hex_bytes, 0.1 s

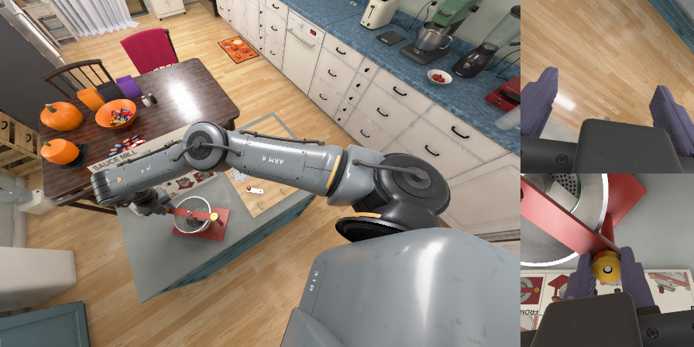R -375 683 189, 0 100 0, -75 0 -67, 27. L -369 410 -291, 0 100 0, 45 0 89, 94. Base. Head -63 63. Camera 1741, 0 89 45, 100 0 0

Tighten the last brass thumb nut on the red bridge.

8008008007FF801A5EFFA800800800800800800000800800800800800
